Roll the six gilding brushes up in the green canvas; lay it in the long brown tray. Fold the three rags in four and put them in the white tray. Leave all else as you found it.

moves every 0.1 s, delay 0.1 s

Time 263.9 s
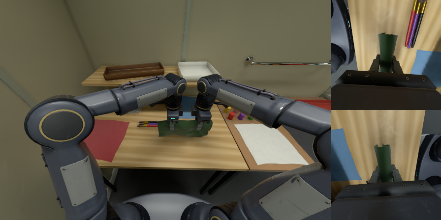C542 R538606335500600500498500400030e572537267 L506606335500600500502500600031e445540286 E500542

R522500473 L521500473
R520499474 L520500474
R519500475 L518500475
R518500476 L517500475
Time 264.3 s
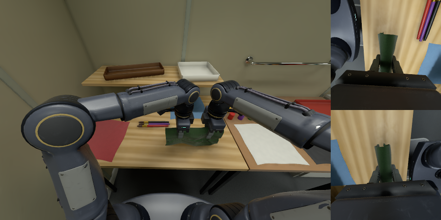C542 R548607322500600500498500400030e576536250 L516607323500600500501500600030e449538283 E500542

R517500477 L516500477
R515500479500499499500 L515500478500499500500
R514500481 L513500480
R512500482 L511500481
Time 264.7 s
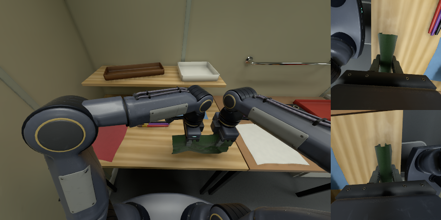C542 R554607315500600500499500400030e576536242 L522607315499600500500500600030e451538282 E500542

R511501483 L510500483
R509501484 L509501484
R508501485500499500500 L507502485
R507502486 L506503485
